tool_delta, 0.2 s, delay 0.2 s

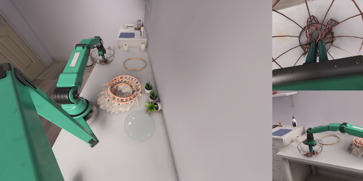R -377 541 989, 0 99 10, -2 -10 99, 8. Camera 585, 0 74 67, 100 0 0

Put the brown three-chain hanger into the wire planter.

R499500500500500500522
